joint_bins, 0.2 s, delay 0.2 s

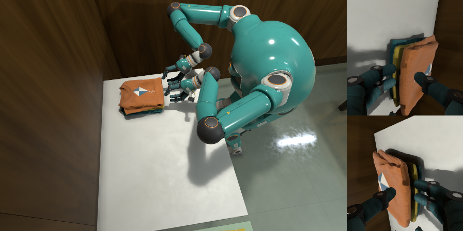R joints 114 50 -81 139 -145 101 110, 494 -40 865, 80 9 -59, -60 0 -80, 28, tips 0 -23 145, 12 22 147, -12 22 147. L joints 115 57 -83 143 -146 96 109, 495 70 864, 80 -10 -59, 59 -1 80, 28, tips 0 23 145, 12 -22 146, -12 -22 146. Torso joints 333. Base. Camera 540 668 1660, -5 -52 -85, -99 14 -2

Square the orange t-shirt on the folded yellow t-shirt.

138 136 141 123 161 120 120 64 128 126 128 128 129 128 128 130 128 137 136 143 123 163 122 119 64 128 129 128 128 126 128 128 127 128 128 128 128 128
